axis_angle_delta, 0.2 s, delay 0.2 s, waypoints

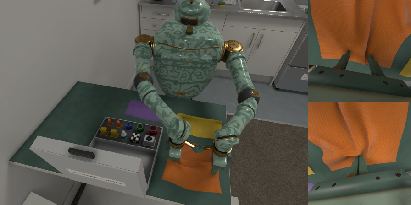R 649 -19 13, 0 1 -100, 100 -10 0, 2. L 664 154 15, -1 0 -100, -99 10 1, 54. Base. Camera 1121 -64 798, -72 -8 -69, -13 99 1

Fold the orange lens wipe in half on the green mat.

right position: 0.0 0.0 -0.2; rotation: -0.60 -0.15 0.79 0.7; gripper: 0.0
left position: 0.0 0.0 -0.6; rotation: -0.97 0.23 -0.08 0.3
base: 0.0 0.0 0.1
